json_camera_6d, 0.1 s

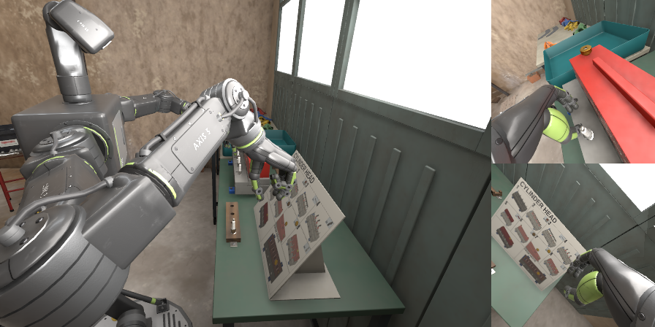R 51 65 522, -4 92 40, 94 -10 33, 25, tips 15 27 124, 24 67 126, 6 67 125, -10 40 66, -21 39 60. L -55 -62 1323, 23 88 41, 8 40 -91, 31, tips 12 -24 124, 23 -69 125, 6 -69 125, -10 -40 66, -21 -39 60. Base. Camera 1403, 3 -91 -40
{"right": {"position": [0.051, 0.065, 0.522], "rotation": [-0.341, -0.388, 0.856, 0.939, -0.103, 0.328], "gripper": 0.025, "thumb": [0.015, 0.027, 0.124], "index": [0.024, 0.067, 0.126], "middle": [0.006, 0.067, 0.125], "ring": [-0.010, 0.040, 0.066], "little": [-0.021, 0.039, 0.060]}, "left": {"position": [-0.055, -0.062, 1.323], "rotation": [0.970, -0.244, -0.024, 0.078, 0.401, -0.913], "gripper": 0.031, "thumb": [0.012, -0.024, 0.124], "index": [0.023, -0.069, 0.125], "middle": [0.006, -0.069, 0.125], "ring": [-0.010, -0.040, 0.066], "little": [-0.021, -0.039, 0.060]}, "base": [0.000, 0.000, 0.000]}

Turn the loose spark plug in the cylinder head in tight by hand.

{"right": {"position": [0.051, 0.064, 0.524], "rotation": [-0.342, -0.386, 0.857, 0.939, -0.102, 0.329], "gripper": 0.025, "thumb": [0.015, 0.027, 0.124], "index": [0.024, 0.067, 0.126], "middle": [0.006, 0.067, 0.125], "ring": [-0.010, 0.040, 0.066], "little": [-0.021, 0.039, 0.060]}, "left": {"position": [-0.063, -0.054, 1.306], "rotation": [0.969, -0.245, -0.023, 0.080, 0.401, -0.912], "gripper": 0.024, "thumb": [0.016, -0.029, 0.123], "index": [0.024, -0.070, 0.125], "middle": [0.006, -0.070, 0.125], "ring": [-0.010, -0.040, 0.066], "little": [-0.021, -0.040, 0.059]}, "base": [0.000, 0.000, 0.000]}
